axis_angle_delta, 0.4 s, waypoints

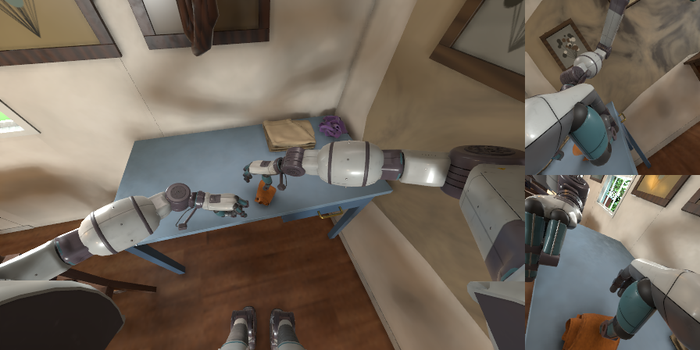R 570 28 882, 8 15 -99, 46 87 17, 66, tips 22 13 153, 30 99 154, 5 100 154. L 415 79 881, 4 -56 -83, -6 83 -56, 0, tips 30 -54 100, 26 -59 153, 8 -55 93. Base. Head 0 52. Camera 100 0 1542, 61 0 -79, 0 -100 0

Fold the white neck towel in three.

right position: 5.0 -3.9 6.3; rotation: -0.12 0.07 -0.99 18.9; gripper: 6.8; thumb: 0.0 0.0 0.0; index: 0.0 0.3 0.0; middle: 0.0 0.3 0.0
left position: 0.0 0.0 0.0; thumb: 0.0 -0.1 0.0; index: 0.0 0.0 0.0; middle: 0.0 0.0 0.0
base: 0.0 0.0 0.0
head: 0.1 0.0
